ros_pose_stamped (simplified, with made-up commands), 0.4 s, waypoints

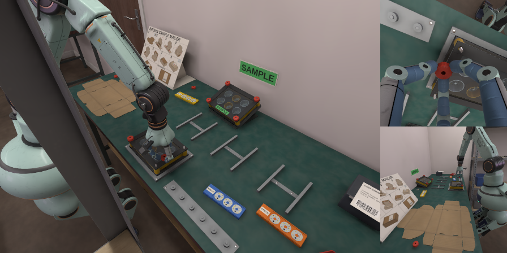R 221 -376 105, 1 -1 -100, 13 99 -1, 20, tips 0 -19 146, 16 9 146, -15 8 146. Base. Camera -36 -849 694, 48 59 -65, 76 -65 -4
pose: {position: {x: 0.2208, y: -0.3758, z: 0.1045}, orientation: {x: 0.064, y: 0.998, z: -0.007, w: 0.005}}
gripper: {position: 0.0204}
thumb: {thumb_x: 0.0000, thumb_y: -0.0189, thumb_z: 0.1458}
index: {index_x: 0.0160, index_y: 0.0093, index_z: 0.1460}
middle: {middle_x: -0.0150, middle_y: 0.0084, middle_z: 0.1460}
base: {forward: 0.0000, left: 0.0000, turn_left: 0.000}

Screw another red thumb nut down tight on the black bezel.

pose: {position: {x: 0.1962, y: -0.3556, z: 0.1033}, orientation: {x: -0.018, y: 1.000, z: -0.004, w: 0.000}}
gripper: {position: 0.0058}
thumb: {thumb_x: 0.0000, thumb_y: -0.0078, thumb_z: 0.1407}
index: {index_x: -0.0001, index_y: 0.0007, index_z: 0.1378}
middle: {middle_x: 0.0006, middle_y: -0.0006, middle_z: 0.1378}
